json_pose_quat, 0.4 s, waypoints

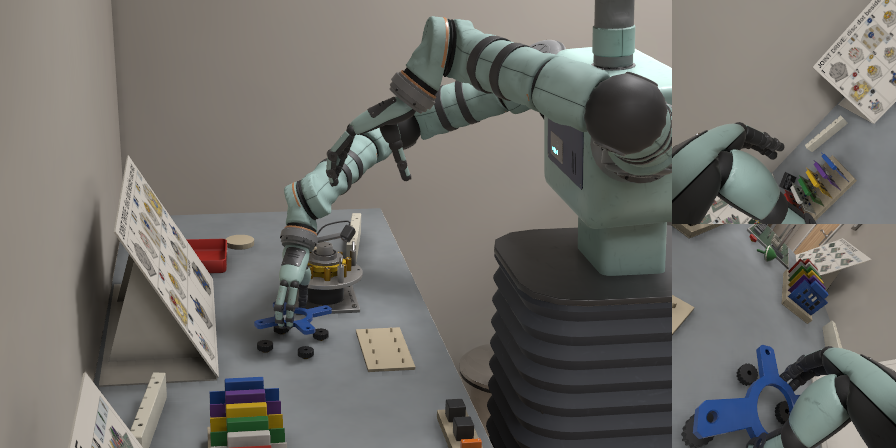R 519 -72 60, 1 1 -100, 43 90 1, 61, tips 13 2 105, 18 75 105, 3 76 105. L 437 240 404, 0 0 -100, -100 0 0, 81, tips 13 10 103, 18 -89 104, 3 -90 105. Base. Camera 646 1688 859, -11 -94 -34, -99 11 0
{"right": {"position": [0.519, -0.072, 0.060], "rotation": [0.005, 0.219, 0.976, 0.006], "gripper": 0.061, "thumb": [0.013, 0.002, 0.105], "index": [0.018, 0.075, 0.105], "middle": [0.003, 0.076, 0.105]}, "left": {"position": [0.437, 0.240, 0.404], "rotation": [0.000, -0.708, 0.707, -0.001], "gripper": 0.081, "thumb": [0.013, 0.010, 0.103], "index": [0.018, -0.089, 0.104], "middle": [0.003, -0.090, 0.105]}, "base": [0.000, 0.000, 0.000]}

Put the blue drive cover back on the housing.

{"right": {"position": [0.502, -0.115, 0.131], "rotation": [0.001, 0.211, 0.978, 0.005], "gripper": 0.046, "thumb": [0.013, 0.014, 0.105], "index": [0.018, 0.067, 0.106], "middle": [0.003, 0.070, 0.105]}, "left": {"rotation": [0.001, -0.708, 0.707, -0.001]}}
